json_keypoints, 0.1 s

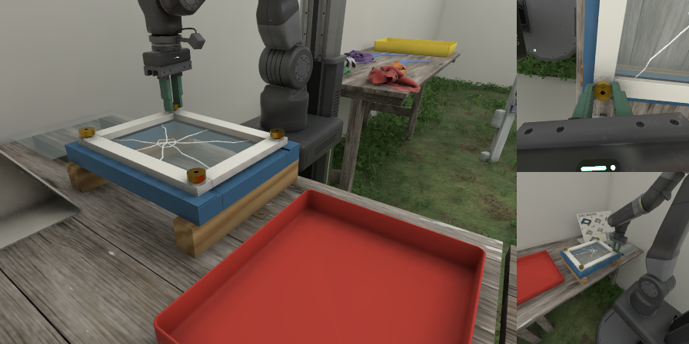R 396 -107 120, 0 0 -100, 98 18 0, 25. Base. Camera 904 496 336, -73 -51 -46, -58 82 1
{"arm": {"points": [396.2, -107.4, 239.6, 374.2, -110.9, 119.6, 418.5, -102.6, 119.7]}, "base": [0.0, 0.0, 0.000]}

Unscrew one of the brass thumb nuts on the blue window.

{"arm": {"points": [395.2, -106.6, 239.1, 388.4, -113.0, 119.0, 403.5, -99.9, 119.1]}, "base": [0.0, 0.1, 0.000]}
